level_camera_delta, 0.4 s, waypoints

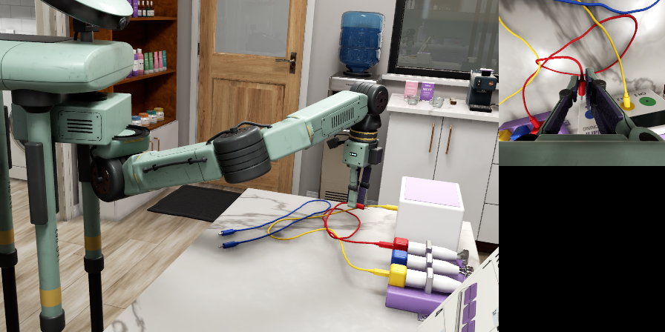R 276 430 1191, -1 100 0, 58 0 82, 11. Base. Camera 1375, 2 29 96, 100 -5 0

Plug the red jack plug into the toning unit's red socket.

R550517521501465499489 B500500500
